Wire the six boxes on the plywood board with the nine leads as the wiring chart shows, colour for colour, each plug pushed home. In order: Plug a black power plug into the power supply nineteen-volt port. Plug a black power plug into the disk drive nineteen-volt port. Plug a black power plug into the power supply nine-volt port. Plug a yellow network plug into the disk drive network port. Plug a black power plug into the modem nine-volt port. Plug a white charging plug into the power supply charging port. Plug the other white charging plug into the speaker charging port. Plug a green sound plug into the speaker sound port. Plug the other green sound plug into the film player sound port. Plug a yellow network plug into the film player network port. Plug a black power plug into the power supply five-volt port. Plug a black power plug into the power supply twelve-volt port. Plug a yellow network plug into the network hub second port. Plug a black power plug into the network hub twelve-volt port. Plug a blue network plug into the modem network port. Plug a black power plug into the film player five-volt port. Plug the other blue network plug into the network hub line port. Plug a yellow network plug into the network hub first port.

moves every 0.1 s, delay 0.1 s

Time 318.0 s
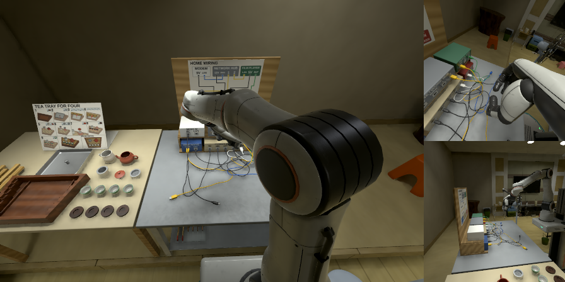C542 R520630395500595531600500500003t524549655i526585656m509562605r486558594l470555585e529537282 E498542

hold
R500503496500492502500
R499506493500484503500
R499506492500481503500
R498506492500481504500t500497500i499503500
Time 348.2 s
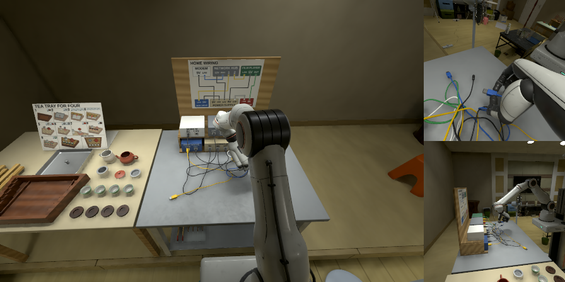C542 R548674394525595518552503414002t524550654i526582657m509564589r486561579l469559572e529560323 E498542

R449494506500482501500
R449494506501482501500
R449494505501482501500
R449494506501482502500
R450494506501482502500
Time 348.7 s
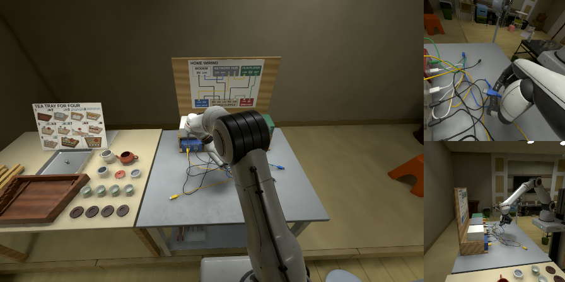C542 R519671398517595526577504437002t524550654i526582657m509564589r486561579l469559572e516558317 E498542

R448493507501481501500
R449493508501481501500t501506497
R452494513500482502500t501507497
R455494521500481502500
R462496530501481501500
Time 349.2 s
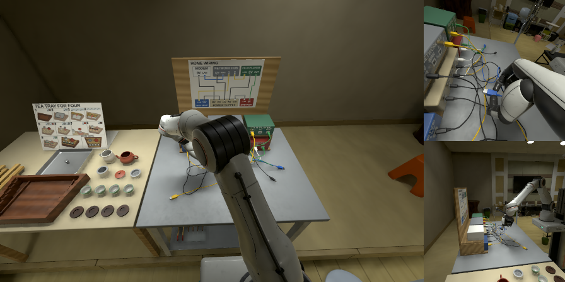C542 R488668406504595530596505471002t524550654i526582657m509564589r486561579l469559572e504561314 E498542

R471496537501482502500
R481497539501484502500
R490497537501487502500
R497498528501492501500
R501498522501495501500
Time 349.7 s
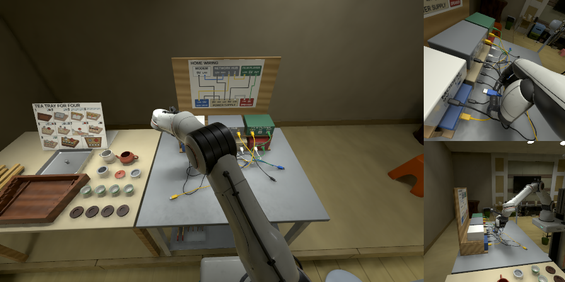C542 R477667423496595530600506495002t524550654i526582657m509564589r486561579l469559572e501568319 E498542

R502499512
hold
Rt502506498i501494497
Rt502503499i501496498
Rt501503499m500500501r500500501l500500501
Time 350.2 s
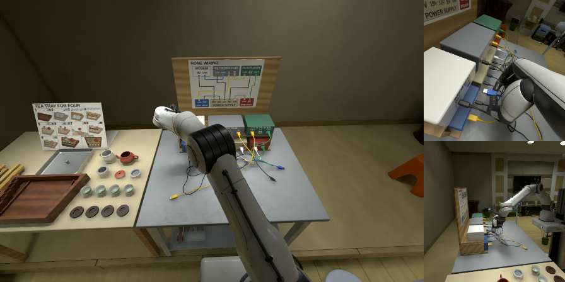C542 R477667427494595530600507498002t525550654i526582657m509564589r486561579l469559572e501571322 E498542

R501499499501500500500m500500502r500499502
Ri500497499m500500503l501499502
R501499500
R501498504501500501500
R501498510502500502500
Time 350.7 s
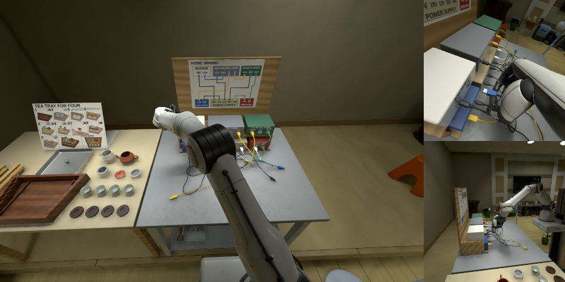C542 R477667428494595531600507498002t525549655i525582657m509564592r486560582l469558574e501571321 E498542

R501498514504500502500
R501499516504499502500i501496498r500500501
R501498514503499501500r499500500
R501498511503500501500
R501498508
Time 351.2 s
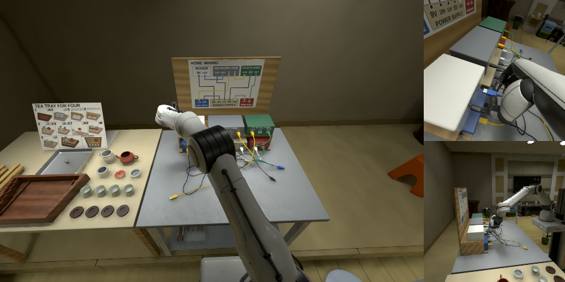C542 R477666436492593536600509499002t525549655i526582657m509564592r486560582l469558574e501574324 E498542

R501499505
R501499504
R500498503
R501498502
hold
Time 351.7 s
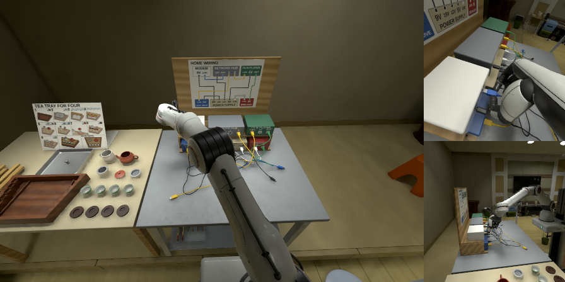C542 R477666439491592537600510499002t525549655i526582657m509564592r485560582l469558574e501577326 E498542

hold
hold
hold
R501499499
R502499499
hold
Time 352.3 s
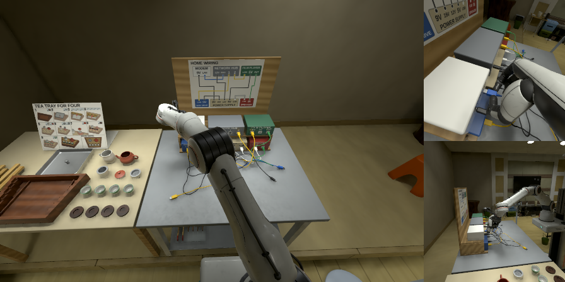C542 R477666439491592537599510499002t525549655i526582657m509564592r485560582l469558574e501577325 E498542

hold
hold
hold
Rm500499501
R501499499500500498500t501505498i501495498m500500499
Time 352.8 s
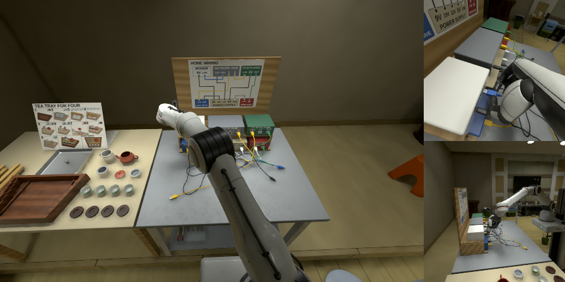C542 R477666439491592537599510499002t525549655i526582657m509563592r485560582l469558574e501576325 E498542

R500499499500500494500m500500498r500501498l500501499
R499499500500500495500
R500499501i500494497m500500498r500501498l500501498
R501499502i501495497
R501499503t501506498i501494497
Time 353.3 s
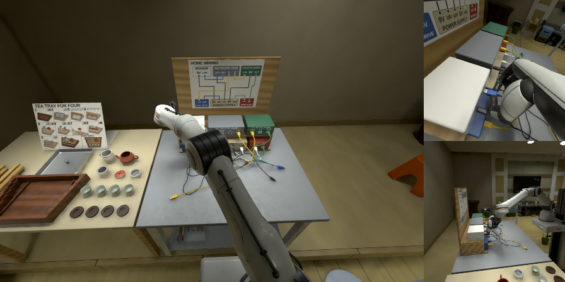C542 R477666439496593537600504499002t524549654i526582657m509563590r485561580l469559573e499579326 E498542

R501499504t502507497i501493497
R501499504t502508497i501492497
R501499504t503509496i502491496m500501500
R501499504t503510496i502490495
R501500504
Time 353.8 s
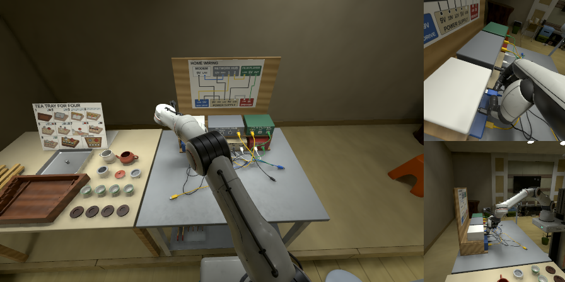C542 R477666441496593537600505499001t524550654i526582656m509564589r485561580l468559572e499581328 E498542

hold
hold
R501500502500500499500t503508497
R501500501t502504499i501496499
R501499501t500499500i500500501
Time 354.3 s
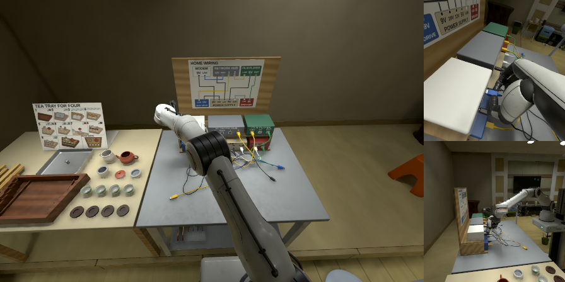C542 R477666441497593538600504499001t523550654i526582656m509564589r485561580l468559572e499581328 E498542

R501499500i500501500
R502500495498500500500t500498500i499501499
R502500490496500501500t501498500i500502499
R502500487495500501500t500498500
R502499487496500501500i500502500
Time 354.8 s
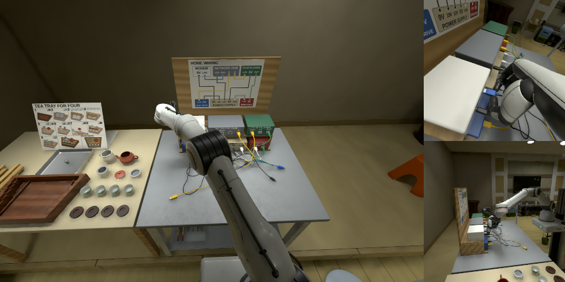C542 R477666438496594534600505499005t523548654i525585656m509564589r485561580l468559572e499580327 E498542

R501499492m500499505r500498503l500499502
R501500497499500500500t501500500m500499508r500499505l501497507
R501499499499500500500m500499508r501496507l501498505
Rt501505500i500495500m499499512r500498511l502498510
hold
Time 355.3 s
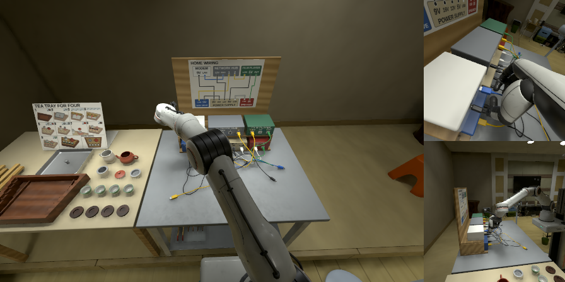C542 R477666436495595531600505499006t524547654i525586656m509563598r486558586l469557578e500579326 E498542

Rl501499505
Rt500503501i500495500
Ri501495500
Rt500503500i501495500
Rt500504500i501494500
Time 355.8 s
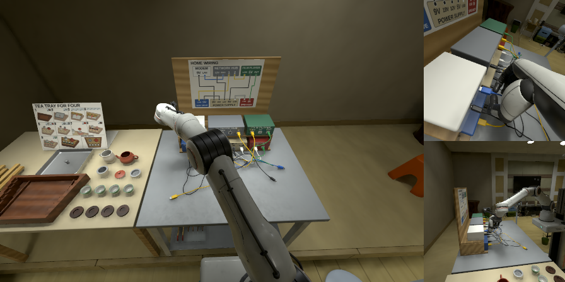C542 R477666436495595531600505499000t524553655i526579657m509562605r486557594l470556584e500579326 E498542

Rt500504500i500498500
R501499500t500502499i500497499
Rt501505497i501494496m500500497r500500497l500500498
R501499501t501508496i501490495m500499495r500500496l501500496
R501499503t501508496r500500496
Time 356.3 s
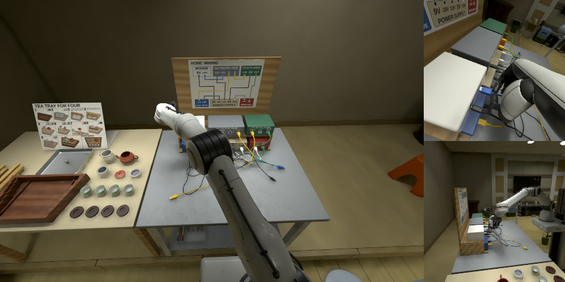C542 R477667436495595531600505499000t524555655i526577657m509562604r486557592l470556583e500579326 E498542

R501499504m500500495r500500496l501501496
R501499505m500500495r500500496l501501496
R501498506i502492496r500501496
R501498507m500500496r500501496l500501497
R501498507m500500496r500501496l500501497
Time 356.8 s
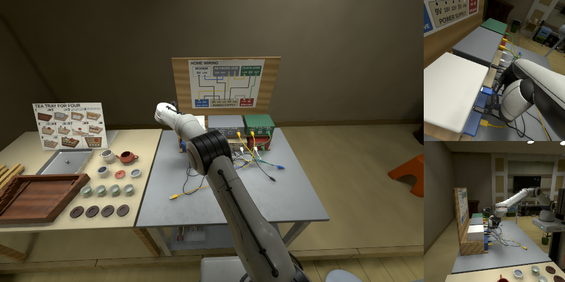C542 R477667438495595531600505499000t522555654i526577657m509561597r486557586l470557577e499581328 E498542

R501498507
R501498507m500500496r500501497l500501497
hold
R501497504t504506497i501493496m500501499l500500499
R501497500t503501499i500499498m500500506r499500504l501499504
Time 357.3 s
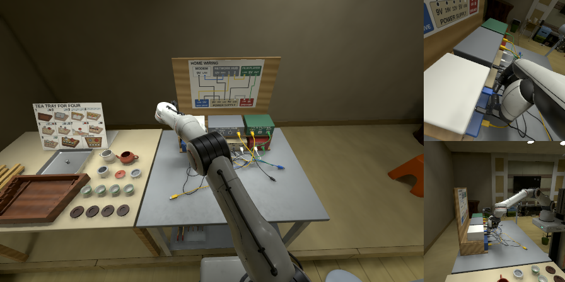C542 R477667439495595531600505498000t522555654i527577657m509562591r486559581l469558573e499583329 E498542

R501497498t503496500i499505499m500501511r499502508l501498505
R501497497t502494501i499507500m500499508r500499510l501498509
Rt502494501i499507500m500500503
Rt501495501i499504500m500500503r500500503l500499505
Rt502497500i500501500m500500503r500500503
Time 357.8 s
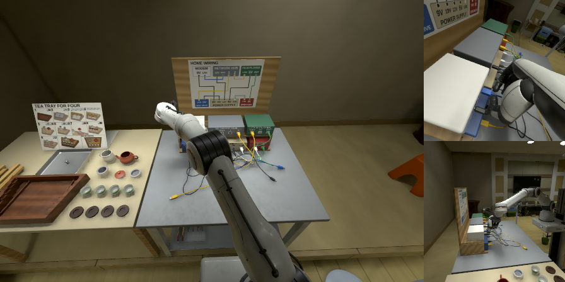C542 R477666438495595531600505499003t524549655i526585657m509562600r486558591l470556583e499581327 E498542

Rt500499500m500500503r500499502l500500502
Rt500501500i500499500m500500503
hold
R501498498
R501492495
R501485491
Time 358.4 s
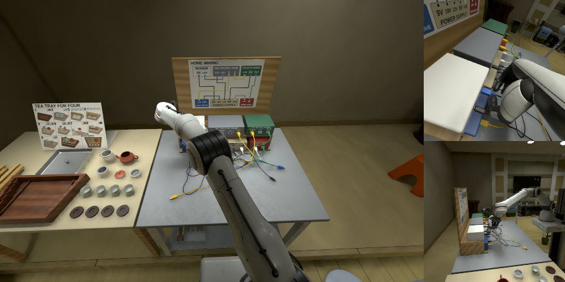C542 R477666437495595531600505499003t525548655i525585657m509561605r486557594l469555585e500581327 E498542

R502485480
R502490469500501500500t500497500i500503500
R501494463500506500500
R501496462499513500500
R504499463499517499500
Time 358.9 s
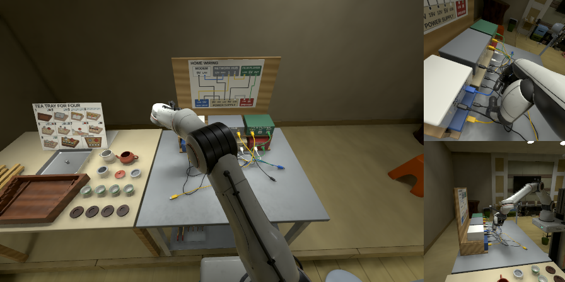C542 R477661424497595532600506493007t525546655i525587657m509561605r486557594l469555585e501569320 E498542

R508500465499518499500
R514501468499519499500
R521502472499520499500
R527504478498520500500
R530504483498519500500
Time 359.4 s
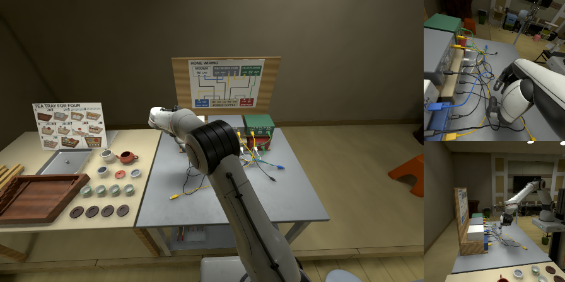C542 R485661407509595531591505460008t525545655i525588657m509561605r486557594l469555585e502565316 E498542

R533505487499519500500
R535506490499519499500
R536505493499519499500
R536505495499519500500
R536505496499519500500
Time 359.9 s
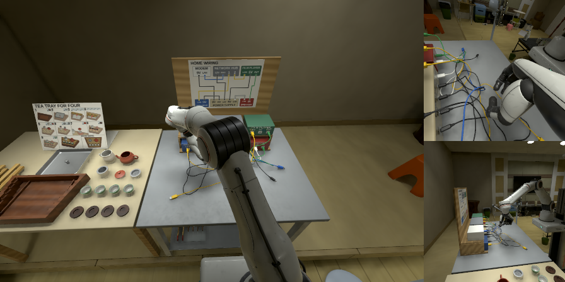C542 R505665401520595525569504428008t525545655i525588657m509561605r486557594l469555585e510565321 E498542

R535505496499519499500
R534506496499519499500
R536506496499519500500
R536505497499518500500
R536505496499518500500
